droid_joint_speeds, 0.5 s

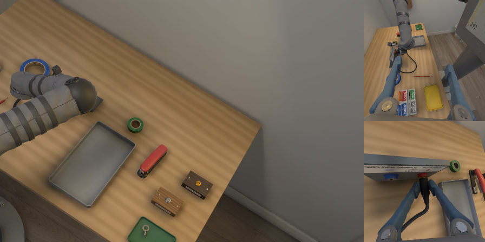R joints 97 32 -135 114 -164 96 67, 536 -284 68, 48 -46 -75, -8 -87 48, 23. L joints 46 45 -25 125 -96 102 -76, 365 87 368, -19 -82 -55, -93 33 -18, 124. Camera -179 -781 1508, 52 7 -85, 43 -88 19

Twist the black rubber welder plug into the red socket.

[-0.11, 0.60, 0.27, 0.12, 0.11, -0.74, 0.16, 1.00, 0.00, 0.00, 0.00, 0.00, 0.00, 0.00, 0.00, 0.00]
